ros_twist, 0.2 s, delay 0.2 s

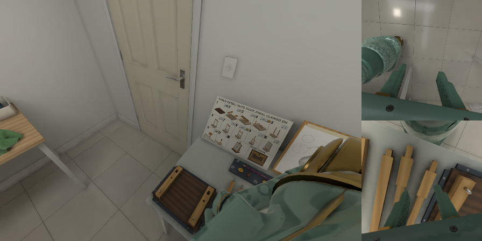R 135 -244 88, 0 -1 -100, 62 78 0, 43. L 354 401 368, -1 0 -100, 98 18 -1, 54. Base. Head -35 42. Camera 97 -48 765, 61 -43 -67, -57 -82 0

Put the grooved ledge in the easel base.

right_twist: {linear: {x: -0.233, y: -0.011, z: 0.005}, angular: {x: -0.01, y: -0.02, z: 1.37}}
right_gripper: {position: 0.043}
left_twist: {linear: {x: 0.000, y: 0.000, z: 0.000}, angular: {x: 0.00, y: 0.00, z: 0.00}}
left_gripper: {position: 0.054}
cmd_vel: {linear: {x: 0.000, y: 0.000}, angular: {z: 0.00}}
head: {pan: 0.00, tilt: 0.00}
